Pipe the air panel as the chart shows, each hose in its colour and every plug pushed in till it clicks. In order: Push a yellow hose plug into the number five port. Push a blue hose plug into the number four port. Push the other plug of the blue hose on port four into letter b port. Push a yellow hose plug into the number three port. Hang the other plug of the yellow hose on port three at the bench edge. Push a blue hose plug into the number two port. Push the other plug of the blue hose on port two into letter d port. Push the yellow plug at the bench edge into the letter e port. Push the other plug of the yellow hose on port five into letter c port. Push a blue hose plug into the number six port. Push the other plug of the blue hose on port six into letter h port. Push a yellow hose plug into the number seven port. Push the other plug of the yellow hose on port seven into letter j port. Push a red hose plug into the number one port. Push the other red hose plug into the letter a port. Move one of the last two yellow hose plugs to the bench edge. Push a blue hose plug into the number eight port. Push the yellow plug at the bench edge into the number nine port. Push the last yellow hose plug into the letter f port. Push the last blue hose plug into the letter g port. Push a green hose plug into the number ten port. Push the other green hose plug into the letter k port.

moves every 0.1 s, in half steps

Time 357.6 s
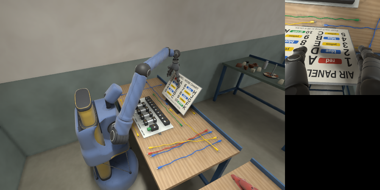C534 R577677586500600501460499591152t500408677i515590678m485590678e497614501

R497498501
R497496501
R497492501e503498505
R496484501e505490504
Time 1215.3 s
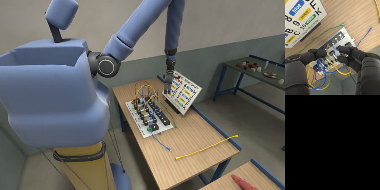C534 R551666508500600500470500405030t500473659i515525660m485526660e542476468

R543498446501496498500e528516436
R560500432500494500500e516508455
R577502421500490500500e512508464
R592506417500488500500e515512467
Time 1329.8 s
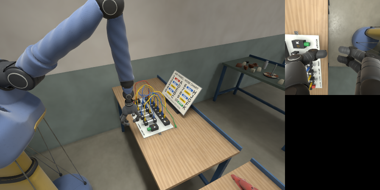C534 R474696446500600499407500463029t500474658i515525660m485525660e464501423

B501496500
B502492500
B503489500
B504485500
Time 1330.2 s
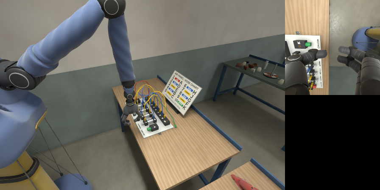C534 R476696447500600499407500463029t500474658i515525660m485525660e467502424

B505481499
B506477499
B506474500
B507471500
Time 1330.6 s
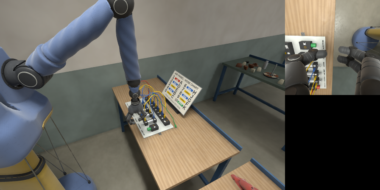C534 R485696449500600499407500463029t500474658i515525660m485525660e476502427

B508468499
B509466499
B509464500
B510461500
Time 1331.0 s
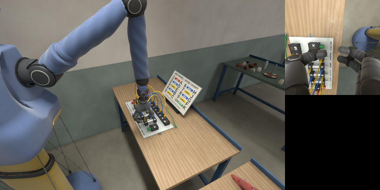C534 R500696453500600499407500463029t500474658i515525660m485525660e490502430

B510459499
B511458499
B511458499
B511457499
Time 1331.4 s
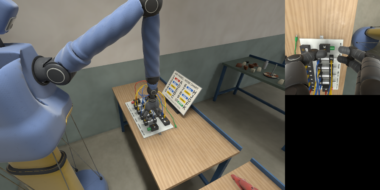C534 R517696458500600499407500463029t500474658i515525660m485525660e507502435

B511456499
B511456499
B511457499
B511458500
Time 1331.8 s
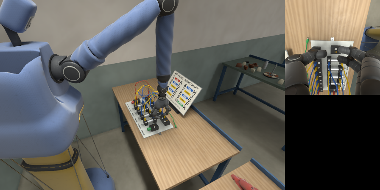C534 R535696463500600499407500464029t500474658i515525660m485525660e525501440

B510459500
B510460499
B510462499
B509464499
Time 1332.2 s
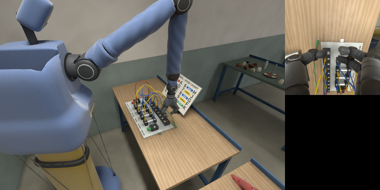C534 R552696468500600499407500464029t500474658i515525660m485525660e541501445

B508466499
B508468500
R497496497 B507472500
B506475499
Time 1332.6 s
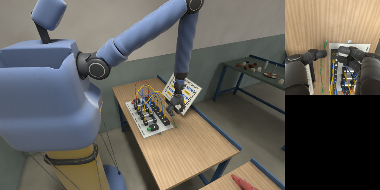C534 R565696471500600499407499464029t500474658i515525660m485525660e554501448

B506478499
B505482500
B504486500
B502489500
